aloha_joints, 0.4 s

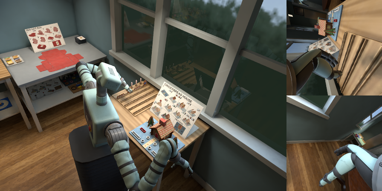R joints 0 61 45 129 155 164 152, 308 -517 277, 0 0 -100, 70 -71 0, 81, tips 13 -10 103, 18 89 104, 3 90 105. L joints -37 91 18 119 126 -28 -86, 375 406 133, 56 14 -81, -26 96 -1, 22, tips 12 -22 105, 18 -57 105, 4 -57 106. Torso joints 292. Base. Camera -182 -951 1297, 35 68 -64, 91 -42 5
[-0.649, 1.589, 0.318, 2.074, 2.195, -0.487, -1.506, 0.27, 0.012, -0.022, 0.105, 0.018, -0.057, 0.105, 0.004, -0.057, 0.106, 0.006, 1.071, 0.787, 2.260, 2.705, 2.857, 2.653, 1.00, 0.013, -0.010, 0.103, 0.018, 0.089, 0.104, 0.003, 0.090, 0.105, 0.292, 0.000, 0.000, 0.000]

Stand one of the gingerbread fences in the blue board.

[-0.836, 1.198, 0.501, 2.057, 2.224, -0.731, -1.762, 0.27, 0.012, -0.022, 0.104, 0.018, -0.057, 0.105, 0.004, -0.057, 0.106, 0.007, 1.071, 0.785, 2.259, 2.703, 2.855, 2.653, 1.00, 0.013, -0.010, 0.103, 0.018, 0.089, 0.104, 0.003, 0.090, 0.105, 0.292, 0.000, 0.000, 0.000]
